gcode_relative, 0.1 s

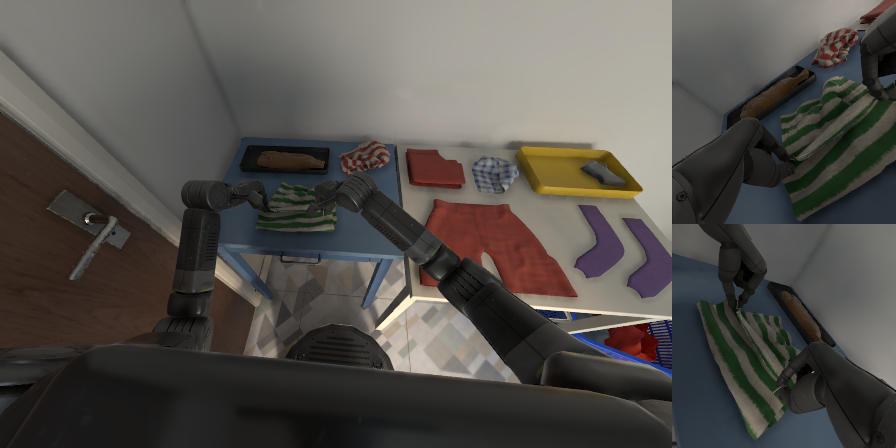R 493 83 811, 3 9 -100, 80 59 8, 0, tips 11 43 122, 18 50 123, 6 45 63, -10 43 56, -22 41 51. L 492 270 811, 6 -15 -99, -99 8 -8, 0, tips 15 -38 125, 17 -51 126, 6 -45 63, -10 -43 56, -22 -42 51. Base. Head 5 55. Camera 82 8 1373, 54 5 -84, 9 -100 0

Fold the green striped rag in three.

T1 G91 G1 X2.1 Y0.0 Z-2.6 A0.2 B0.5 C-1.0 S0.0
T2 G91 G1 X2.5 Y-0.1 Z-2.7 A-0.1 B0.7 C0.0 S0.0
